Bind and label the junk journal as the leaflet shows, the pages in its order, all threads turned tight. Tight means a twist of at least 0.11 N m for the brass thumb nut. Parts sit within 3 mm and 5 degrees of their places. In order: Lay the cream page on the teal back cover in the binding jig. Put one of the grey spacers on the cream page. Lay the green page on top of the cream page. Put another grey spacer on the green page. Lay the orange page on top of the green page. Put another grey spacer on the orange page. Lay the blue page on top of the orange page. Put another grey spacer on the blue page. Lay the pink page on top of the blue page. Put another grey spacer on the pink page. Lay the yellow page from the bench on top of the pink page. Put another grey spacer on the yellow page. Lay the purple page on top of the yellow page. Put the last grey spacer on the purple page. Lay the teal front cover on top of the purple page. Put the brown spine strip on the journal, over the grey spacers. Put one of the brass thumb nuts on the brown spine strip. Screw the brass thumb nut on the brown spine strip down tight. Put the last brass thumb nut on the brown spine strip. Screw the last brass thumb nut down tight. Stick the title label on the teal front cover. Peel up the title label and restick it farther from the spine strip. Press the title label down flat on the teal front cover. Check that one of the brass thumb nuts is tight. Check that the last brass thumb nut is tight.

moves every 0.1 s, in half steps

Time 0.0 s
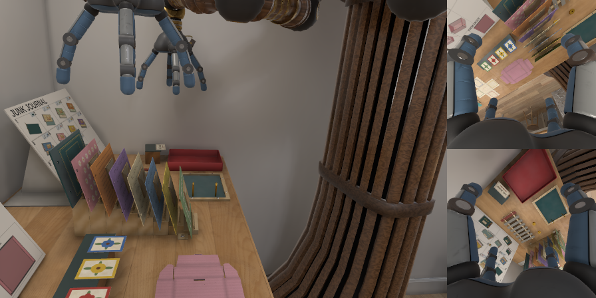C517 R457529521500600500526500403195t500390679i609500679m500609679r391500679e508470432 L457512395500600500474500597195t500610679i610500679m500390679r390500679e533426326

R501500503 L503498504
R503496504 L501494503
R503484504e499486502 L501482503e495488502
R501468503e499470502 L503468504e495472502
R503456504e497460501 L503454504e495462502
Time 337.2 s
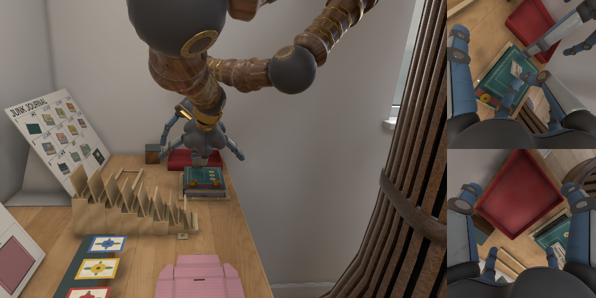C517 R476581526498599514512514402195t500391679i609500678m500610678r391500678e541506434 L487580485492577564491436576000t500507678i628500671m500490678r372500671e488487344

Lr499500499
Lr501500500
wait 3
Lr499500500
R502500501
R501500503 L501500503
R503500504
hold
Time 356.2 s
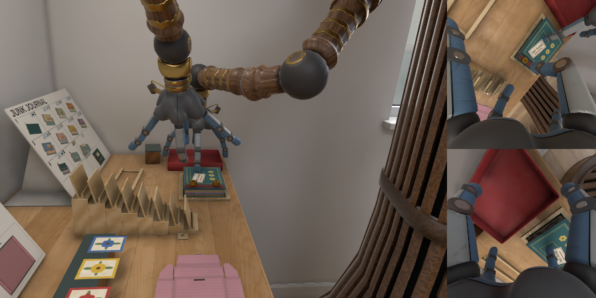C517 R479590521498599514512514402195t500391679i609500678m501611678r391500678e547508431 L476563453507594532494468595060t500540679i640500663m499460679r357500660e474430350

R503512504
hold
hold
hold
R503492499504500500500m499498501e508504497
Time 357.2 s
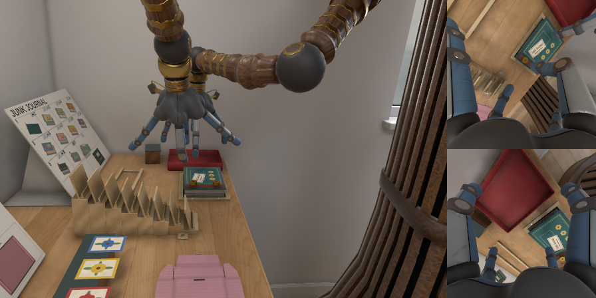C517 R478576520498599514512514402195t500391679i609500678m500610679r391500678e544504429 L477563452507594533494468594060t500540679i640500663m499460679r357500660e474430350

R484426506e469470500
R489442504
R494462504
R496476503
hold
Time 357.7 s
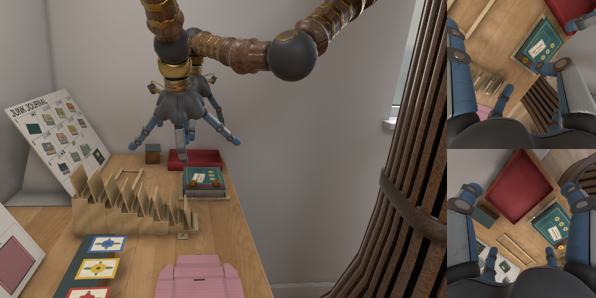C517 R474562521498599514512514402195t500391679i609500678m500610679r391500678e539498428 L477563453507594532494468595060t500540679i640500663m499460679r357500660e474430350

R502496501
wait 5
Ri502500500r498500500
Ri510500496r490500496
Ri523500489r477500489
Ri525500486r474500486
Ri519500488r480500488
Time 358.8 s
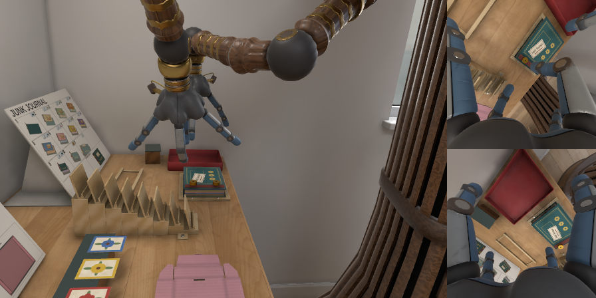C517 R474562521498599514512514402195t500391679i630500669m500610679r370500669e539498428 L477563453507594532494468595060t500540679i640500663m499460679r357500660e474429350

Ri514500490r486500490
Rr490500492
Ri506500495
Ri504500497
R502500501500502500500t500505500m500494500
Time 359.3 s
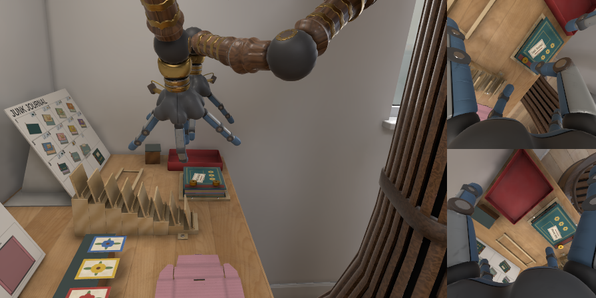C517 R474562521498599514512514402195t500391679i645500658m500610679r354500658e539498428 L477563452507594532494468595060t500540679i640500663m499460679r357500660e474429350

R504502497500506500500t500511500m500488500
R505504494499512502500t500512500m500489500
R507508490499518502500t500509500m500489500
R509510486499522502500t500506500m500489500
R508510484497526501500t500504500m500489500
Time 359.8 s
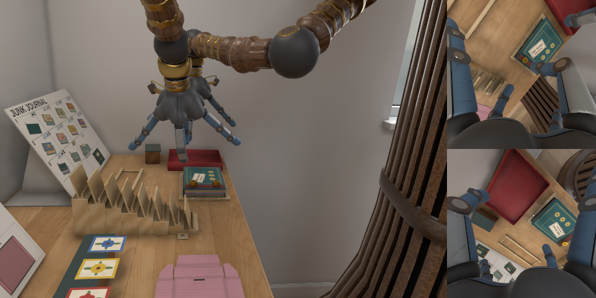C517 R475563519499599514501514401171t500405679i646500657m500595679r354500658e539496426 L477563452507594532494468595060t500540679i640500663m499460679r357500660e474429350

R508510484496528503500t500505500m500489500
R508512484498530504500t500507500m500489500e499492493
R508512484499530502500t500508500m500489500e501494494
R509512482497528501500t500508500m500489500
R509510482497528501500t500508500m500489500
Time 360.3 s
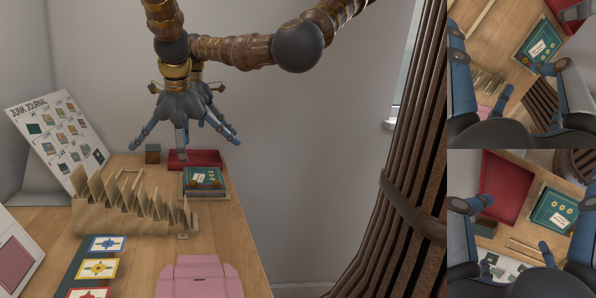C517 R477567513501599511471511405140t500416679i646500658m500576679r354500658e540493423 L476563453507594532494468595060t500540679i640500663m499460679r357500660e474429350

R508510484497528501500t500508500m500489500
R510512485499528502500t500508500m500488500
R511512483499528502500t500508500m500488500
R509512482496528503500t500508500m500488500
R508510484496528503500t500511500m500487500e498492495
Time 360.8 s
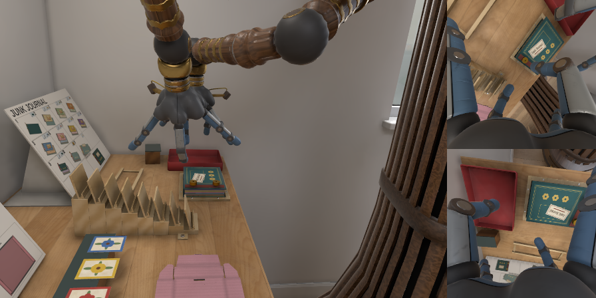C517 R479571508502600509445509417110t500429679i646500658m500559679r354500658e540488419 L477563452507594532494468595060t500540679i640500663m499460679r357500660e474430350

R508510484497528501500t500512500m500487500
R509512482497528501500t500512500m500487495
R509512482499528502500t500512500m500487489
R510512485499528502500t500513500m500489487
R510510485497528501500t500513496m500495493
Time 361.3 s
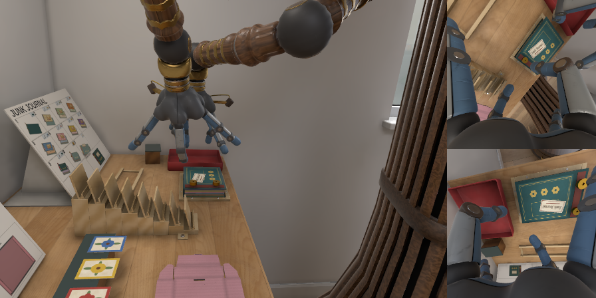C517 R480574503503600507424506435070t500448679i646500658m500538669r354500658e541485416 L477563452507594532494468595060t500540679i640500663m499460679r357500660e474430350

R508510484497528501500t500513491m500496494
R508512484498528504500t500511488m500496496
R509512482498528504500t500510489m501500500e503492495
R511510483497528501500t500505498i499500501m500496497r502500501e502494496
R511510483497528501500t500497503i500501500m500499499r500500499
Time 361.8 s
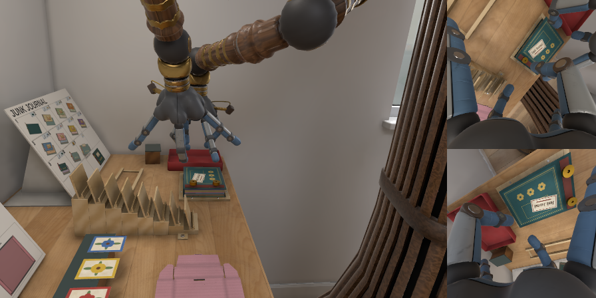C517 R482577498502600504409504458048t500466666i646500658m500534664r355500658e541481414 L477563452507594532494468595060t500540679i640500663m499460679r357500660e474430350

R508512484497528501500t500499499i500500499r499500499
R508512484499528502500t500502496
R508512484498528504500t500502498i499500500m500497498r501500501
R511512483496528503500t500499500i503500497m500501500r500500501
R510510485497528501500t500500499m500499500
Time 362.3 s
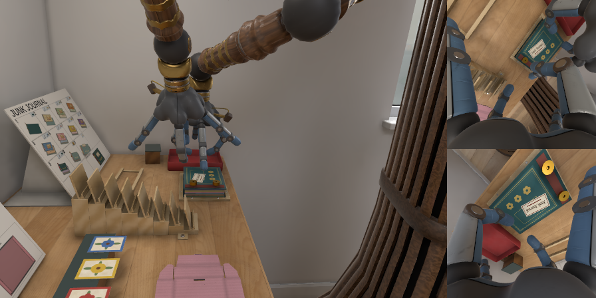C517 R484581493501600502401501484046t500466666i640500662m500531662r355500658e541477412 L477563452507594532494468595060t500540679i640500663m499460679r357500660e474430350

R509510482497528501500t500503498i504500497m500497499r502500502e500490496
R508516484499526502500t500505497i499500501m500494497r507500506
R509526486499524502500t500501499i505500496m500502501r499500500
R506532492499516502500
R504536497499508502500
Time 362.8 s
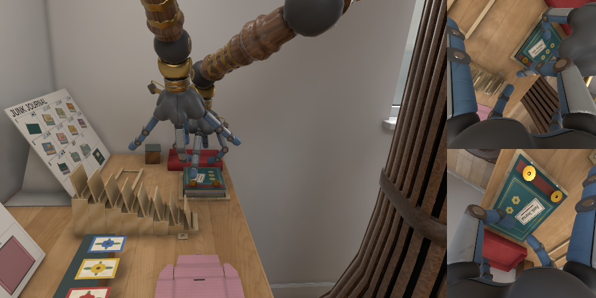C517 R486587488500600500400500508043t500468663i644500660m500531662r356500659e542475411 L477563452507594532494468595060t500540679i640500663m499460679r357500660e474430350

R502532501
R502520501
R503510499
hold
hold
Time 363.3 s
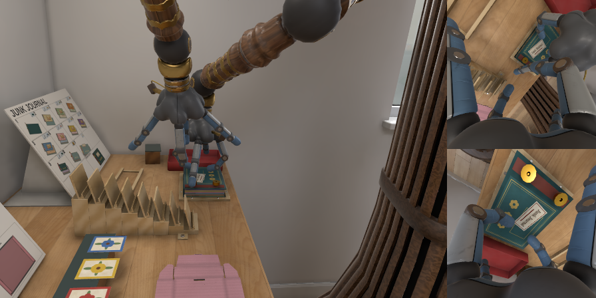C517 R486593488500600500400500509045t500468663i644500659m500533663r354500657e542478412 L477563452507594532494468595060t500540679i640500663m499460679r357500660e474429350

hold
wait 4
R504506502e499512506
R504512502
R504516502
R504516502
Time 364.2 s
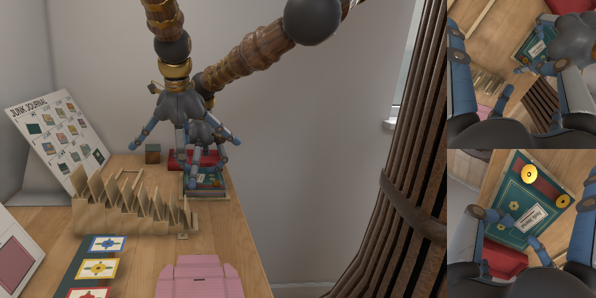C517 R486594488500600500400500509045t500467663i644500659m500533663r354500657e542480412 L477563452507594532494468595060t500540679i640500663m499460679r357500660e474430350

R504512502
R502508501
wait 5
R502502501
R502504501t500499500
hold
R504504502
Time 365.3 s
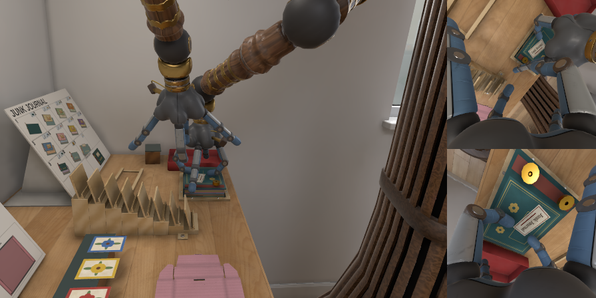C517 R486597488500600500400500509045t500467662i644500659m500533663r354500657e542481413 L477563452507594532494468595060t500540679i640500663m499460679r357500660e474430350

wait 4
Rt500504501m500496501
hold
R502502501m500496501
Rt500505500m500495500
Rm500495500
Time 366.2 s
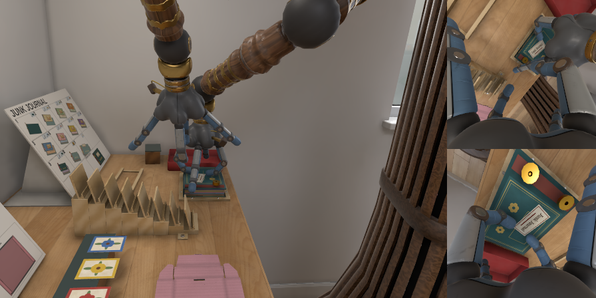C517 R486597488500600500400500509036t500472662i644500659m500528663r354500657e542481413 L477563452507594532494468595060t500540679i640500663m499460679r357500660e474430350

Rt500504500m500495500
R504502502t500504501m500496501
Rt500501501m500499501
Rt500500499i501500499m500498498r501500501
Rt500501497i497500503m500495496r507500506
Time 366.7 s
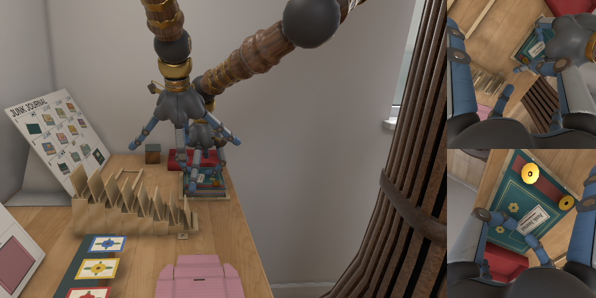C517 R486597488500600500400500509029t500476663i644500659m500525663r354500657e542481413 L477563452507594533494468594060t500540679i640500663m499460679r357500660e474430350

Rt500502498i493500506
Rt500503499i492500506m500495498r508500506
Ri493500506r508500506
Ri495500504r508500506
Ri493500504r508500505
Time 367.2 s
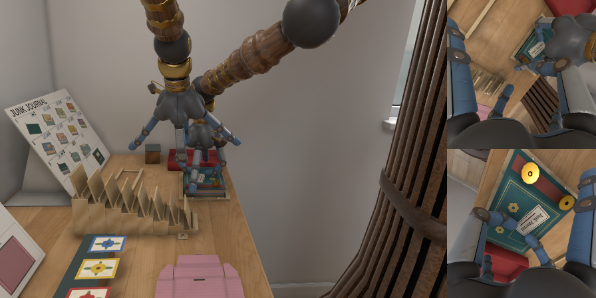C517 R486597488500600500400500509029t500475662i635500666m500524662r365500666e542481413 L477563452507594532494468595060t500540679i640500663m499460679r357500660e474430350

Ri496500503r508500505
Ri498500502r508500505
Ri496500502r508500505
Ri500500499r508500504
hold
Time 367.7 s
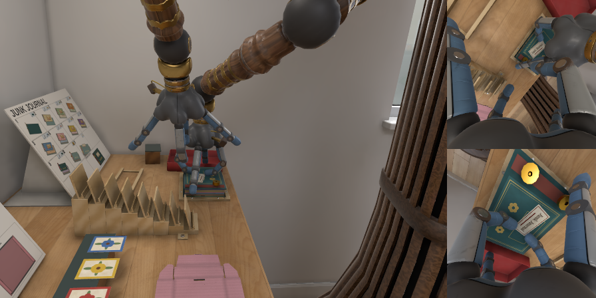C517 R486597488500600500400500509029t500475662i628500672m499524663r376500673e542481413 L477563452507594532494468595060t500540679i640500663m499460679r357500660e474430350

R504502502498500499500
hold
hold
R504500502
R504498502
R504494502
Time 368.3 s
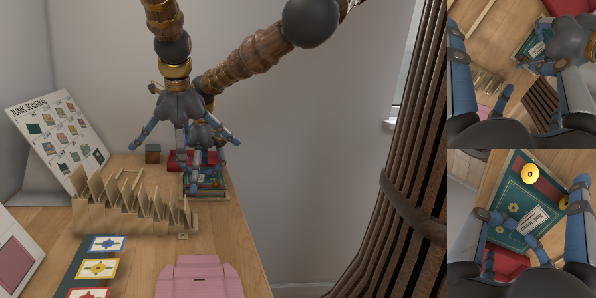C517 R486597488500600500400500508029t500475663i628500672m499524663r378500674e542480413 L477563452507594532494468595060t500540679i640500663m499460679r357500660e474430350

R504492502t500502499i505500497m501496498r499500500
Ri507500495r497500499
Rr495500498
Ri506500496r496500498
Rr498500499
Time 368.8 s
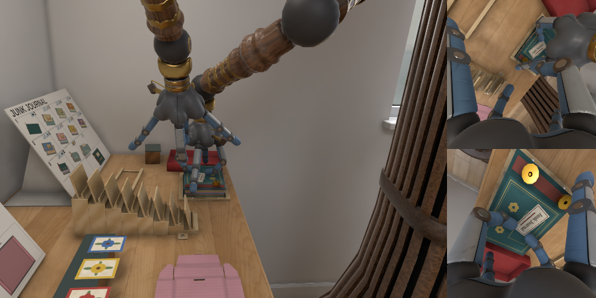C517 R486596488500600500400500509029t500475663i632500669m499524663r373500672e542480413 L477563453507594532494468595060t500540679i640500663m499460679r357500660e474429350

Rt500503498i504500497m501495497r501500500
hold
Ri501500499r502500501 L502498501500498500500m501501500
Ri501500499r502500501 L498496499498494499500
R502500501i501500499r503500502 L495492497496490498500m500501500
R502502501 L487486496493482496500
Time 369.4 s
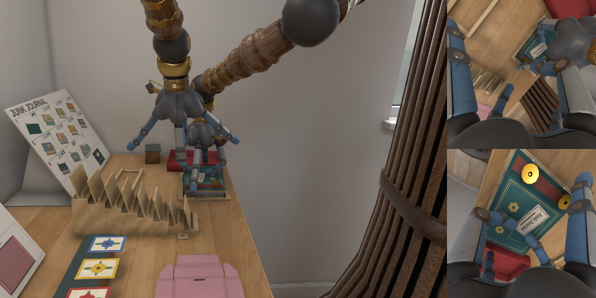C517 R486596488500600500400500509029t500475663i630500671m500524663r376500673e542480413 L475562452507595532489469594060t500540679i640500663m500460679r357500660e474429350

R502502501i503500498r502500501 L479482492489474495500
R504502502 L477482493487470494500
R504502502 L478484491486468493500
L478486491486468493500
L479490492487468496500
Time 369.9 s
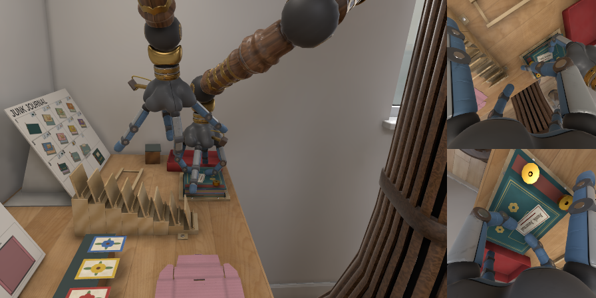C517 R486597488500600500400500509029t500475663i632500669m500524663r378500674e542480413 L469558449505597523464480591059t500540679i640500663m500461679r357500660e474424353

L480494490487468496500
L482496491486470493500
L483500494486470493500
L487502494487472494500
L489502495488476497500
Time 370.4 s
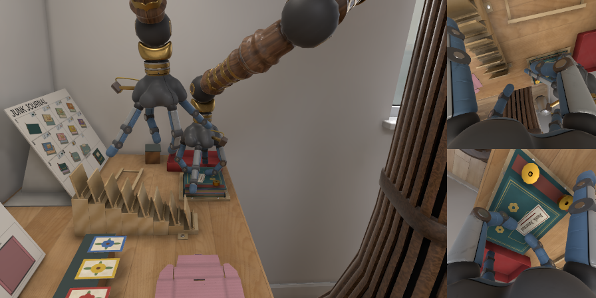C517 R486597488500600500400500509029t500475663i632500669m500524663r378500674e542480413 L464558446506599512437494578059t500540679i640500663m500461679r357500660e473423358

L491502496492480498500
L495500497495486497500
L498500499496494498500
L502500501497498501500
hold
